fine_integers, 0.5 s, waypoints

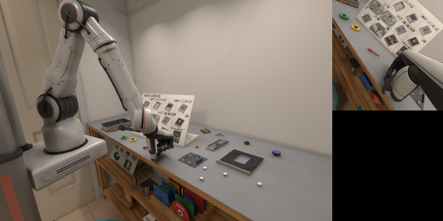R 330 -291 4, 7 2 -100, 98 19 7, 0, tips 24 52 155, 26 80 157, 9 62 98, -14 57 87, -30 57 79. Base. Camera -264 -755 419, 81 54 -23, 54 -84 -7
32995,-29142,439,19750,23862,898,0,2405,5212,15494,2576,8007,15696,934,6168,9776,-1379,5724,8727,-3000,5657,7872,0,0,0

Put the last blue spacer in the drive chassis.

33144,-28980,3576,19749,23863,897,0,2437,5567,15364,2617,7730,15556,938,6283,9370,-1429,5977,8314,-3000,5757,7572,-5,-14,0
